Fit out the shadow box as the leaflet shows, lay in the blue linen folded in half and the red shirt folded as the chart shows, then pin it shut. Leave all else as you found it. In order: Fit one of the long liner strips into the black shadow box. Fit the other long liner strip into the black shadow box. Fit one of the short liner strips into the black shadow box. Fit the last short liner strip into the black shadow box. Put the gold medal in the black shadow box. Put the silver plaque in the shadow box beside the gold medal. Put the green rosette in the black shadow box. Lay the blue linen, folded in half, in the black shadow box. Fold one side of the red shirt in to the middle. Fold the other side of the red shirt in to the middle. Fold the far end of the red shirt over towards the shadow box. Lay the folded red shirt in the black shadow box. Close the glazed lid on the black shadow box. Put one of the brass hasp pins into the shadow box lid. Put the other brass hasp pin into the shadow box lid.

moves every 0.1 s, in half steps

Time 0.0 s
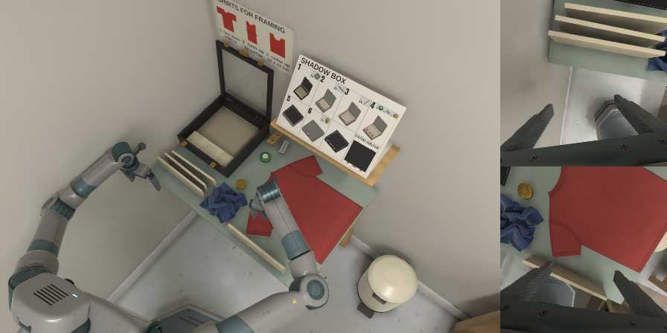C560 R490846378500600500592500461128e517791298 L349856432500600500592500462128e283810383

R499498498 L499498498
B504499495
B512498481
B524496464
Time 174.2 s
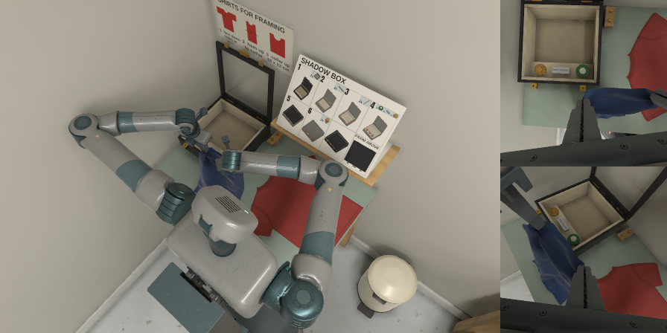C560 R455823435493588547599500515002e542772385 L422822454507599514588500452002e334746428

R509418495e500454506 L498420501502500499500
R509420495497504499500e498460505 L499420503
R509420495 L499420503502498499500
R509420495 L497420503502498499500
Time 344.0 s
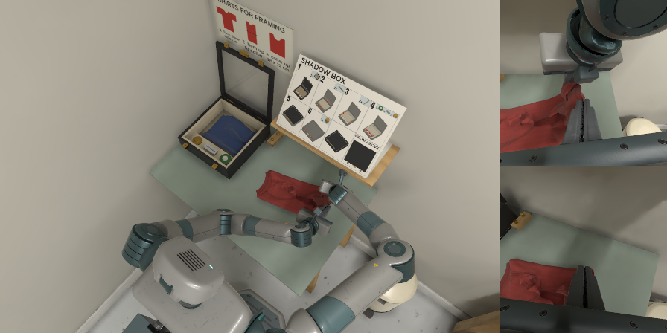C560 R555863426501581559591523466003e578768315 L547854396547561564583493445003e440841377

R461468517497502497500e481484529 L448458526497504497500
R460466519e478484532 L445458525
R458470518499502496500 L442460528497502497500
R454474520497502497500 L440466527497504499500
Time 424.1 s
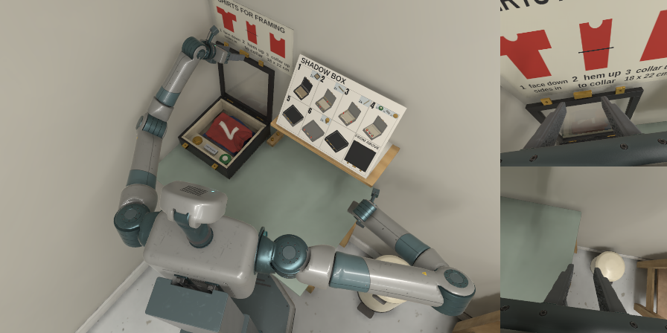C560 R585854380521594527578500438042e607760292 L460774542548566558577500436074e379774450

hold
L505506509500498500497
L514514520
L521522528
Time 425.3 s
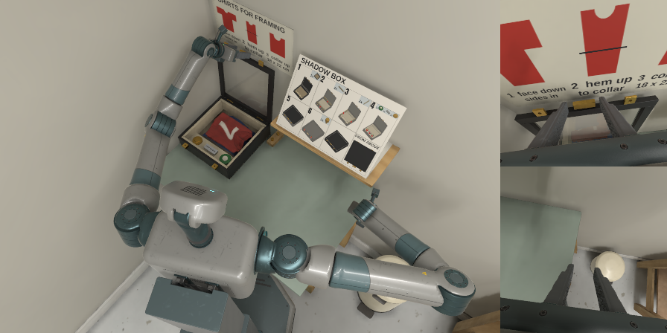C560 R585854380521594527578500438042e607760292 L466781551547566558577500437066e388773450

hold
L500502500
L503504503
L504506505
L504506505
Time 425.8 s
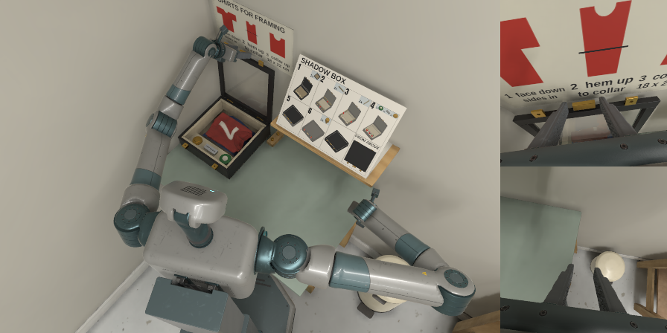C560 R585854380521594527578500438042e607760292 L467782552547566558577500437066e389773450

L504506505
L504506505
L504506505
L502508506
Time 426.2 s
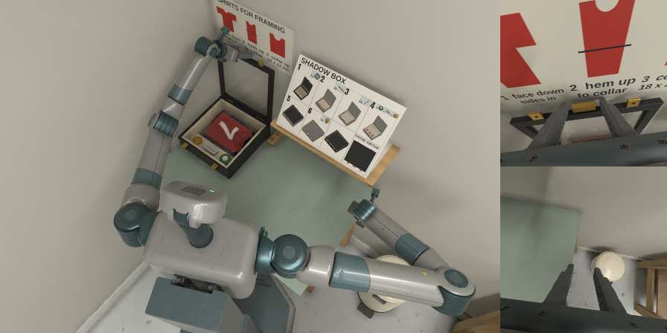C560 R585854380521594527578500438042e607760292 L468783553548566558577500437066e390773450

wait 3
L497498497
hold
hold
L497498499499500498496
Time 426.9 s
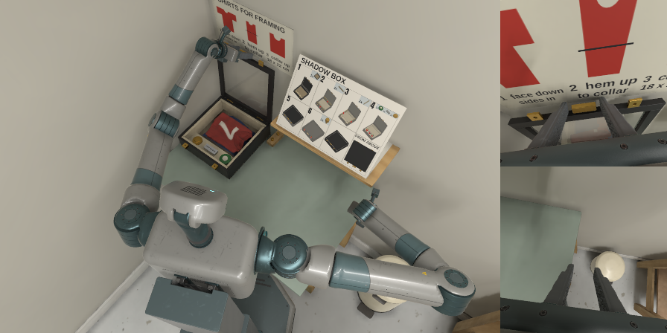C560 R585854380521594527578500438042e607760292 L469784554547566558577500437066e391773450

hold
L497498497500500500496
hold
L497496497500500500496
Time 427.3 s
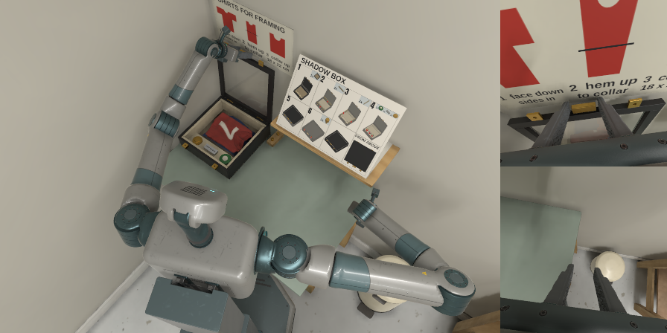C560 R585854380521594527578500438042e607760292 L469784554548566558577500437058e391773450

hold
L497498497500500500496
L497498497
L497498497500500500496
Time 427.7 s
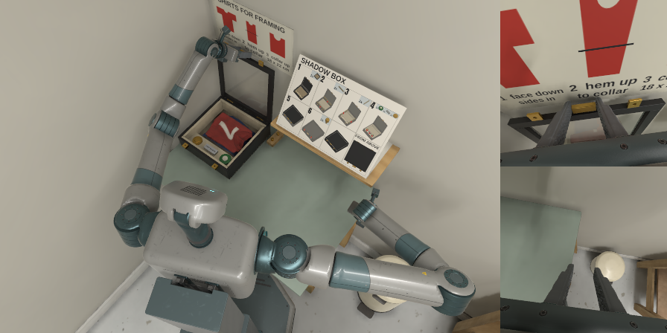C560 R585854380521594527578500438042e607760292 L469784554548566558577500437049e391773450

hold
L497498497500500500496
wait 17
L493498494
L492496490502500499500
L488496485
L487496483
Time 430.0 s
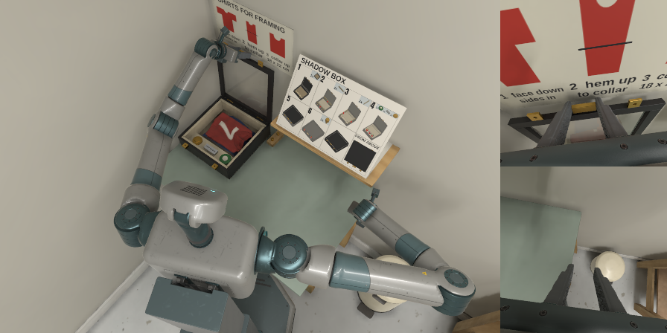C560 R585854380521594527578500438042e607760292 L468784553548565559577500437049e389774450

L487496483500502500500
L485496482
L484496480500502500500
L484496480
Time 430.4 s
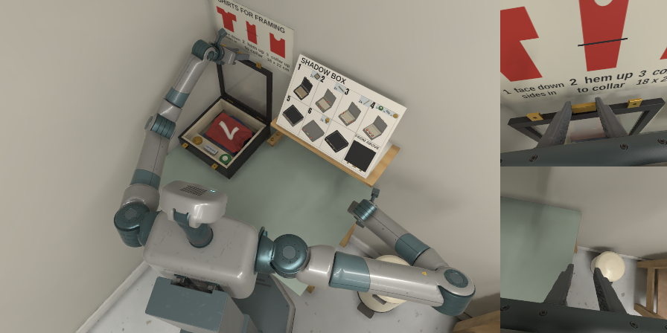C560 R585854380521594527578500438042e607760292 L466783550548565559577500437050e386777449

L484496480500500500500
L483496479500500500500
L481496479e474508495
L481496477502500499500
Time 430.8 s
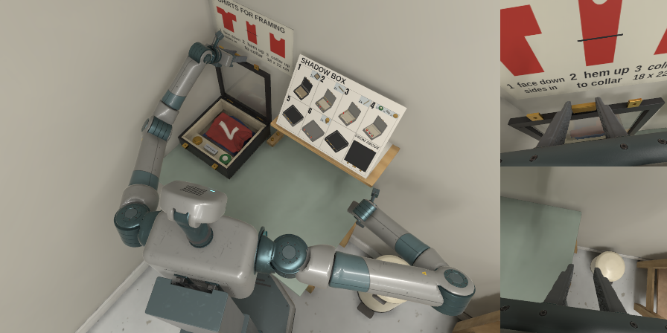C560 R585854380521594527578500438042e607760291 L463783547549564559577500436050e382779449

L481498477
L481498477
L483498479500500500500
L484498480
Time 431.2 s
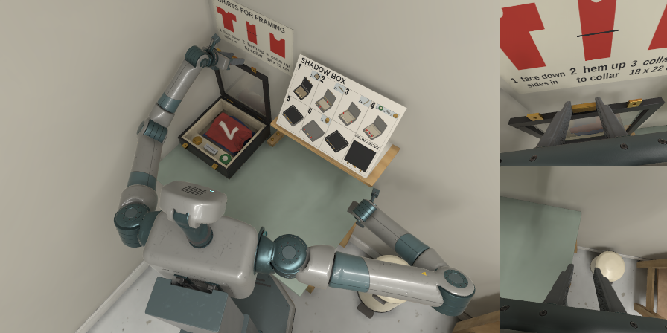C560 R585854380521594527578500438042e607760291 L460783544549563560577500436050e377781448

L484498480500500500500
L483498479500500500500
L484498480
L484498480500500500500
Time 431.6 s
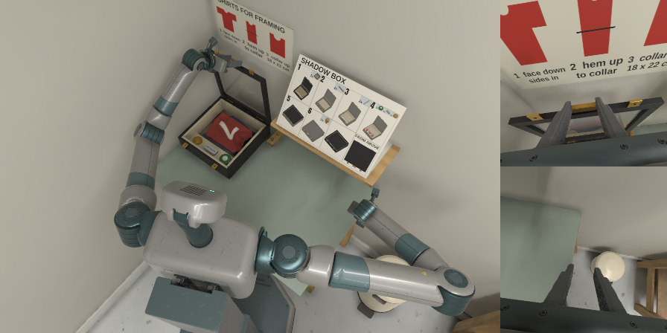C560 R585854380521594527578500438042e607760291 L458783541550563560577500436050e373784447

L485498482
L485498484500500500500
L488498485
L489498487
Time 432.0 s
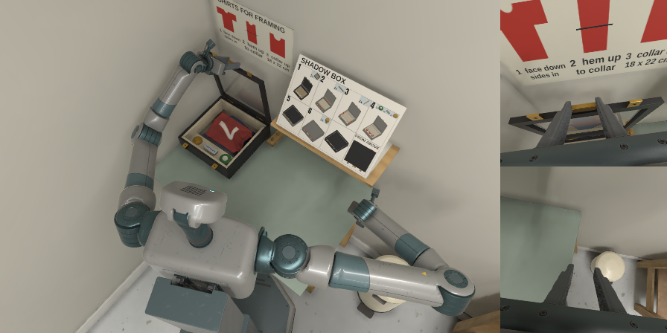C560 R585854380521594527578500438042e607760291 L456783538550562560577500436050e370785446

hold
hold
hold
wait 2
L493498492
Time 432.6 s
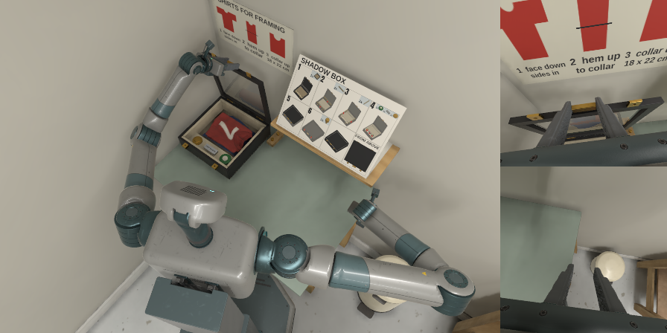C560 R585854380521594527578500438042e607760291 L455783538550562560577500436050e370786446

L489498487500500500500
L485498482
L481498479502500499500
L480500476
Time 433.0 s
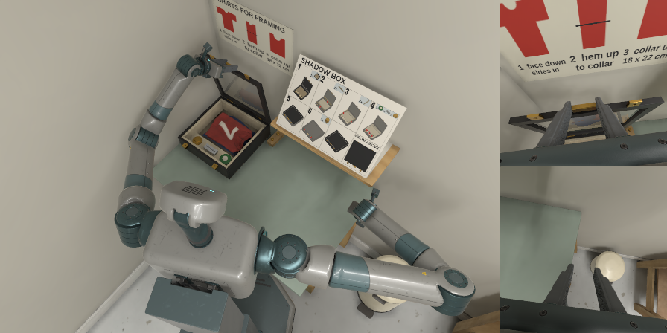C560 R585854380521594527578500438042e607760291 L453784535550561561577500436050e367787445

L479500474
L477500472502500499500
L476502471
L473502468502500499500
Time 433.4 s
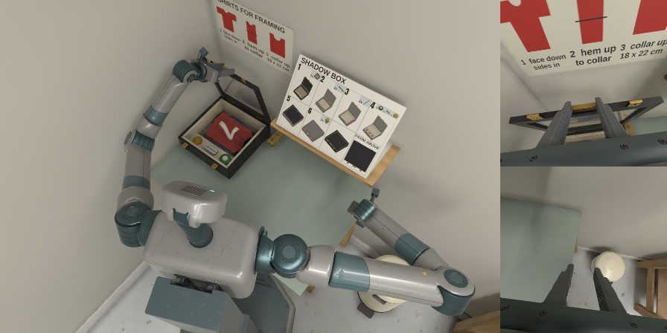C560 R585854380521594527578500438042e607760291 L450785531551560562577500436050e362790443

L472504466
L472504466502500499500
L472506466
L472506466502500499500
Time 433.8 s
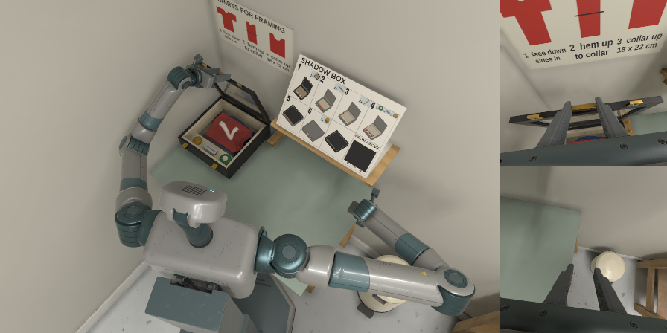C560 R585854380521594527578500438042e607760291 L445786525551559562577500436050e356793440

L469508465502500499500
L469508465502500499500
L469510465502500499500
L472510466502500499500
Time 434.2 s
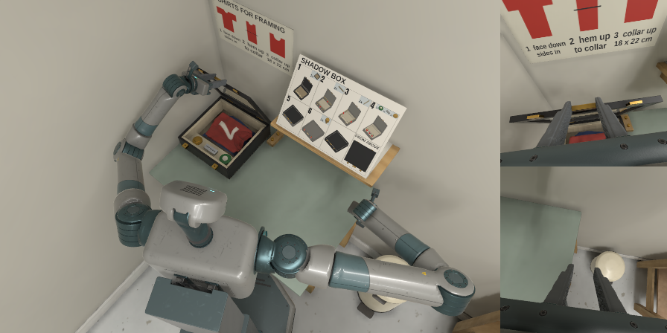C560 R585854380521594527578500438042e607760291 L441789520552558563577500436050e350797436

L472510466502500499500
L472512466502500499500
L473512468502500499500
L473512468502500499500
